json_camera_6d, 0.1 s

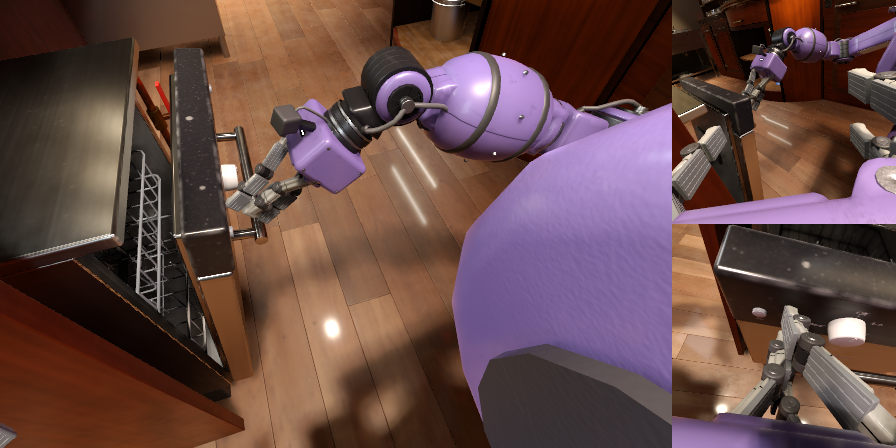R -116 -24 498, -75 54 39, -25 -77 59, 0. L -163 160 210, 51 -62 60, 86 34 -37, 128. Camera 1011, -4 -59 -80
{"right": {"position": [-0.116, -0.024, 0.498], "rotation": [-0.615, -0.338, -0.712, -0.254, -0.770, 0.585], "gripper": 0.000}, "left": {"position": [-0.163, 0.160, 0.210], "rotation": [-0.026, -0.709, -0.705, 0.862, 0.341, -0.374], "gripper": 0.128}}

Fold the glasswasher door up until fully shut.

{"right": {"position": [-0.164, -0.018, 0.481], "rotation": [-0.605, -0.345, -0.718, -0.251, -0.773, 0.583], "gripper": 0.000}, "left": {"position": [-0.163, 0.160, 0.210], "rotation": [-0.027, -0.708, -0.706, 0.862, 0.341, -0.374], "gripper": 0.128}}
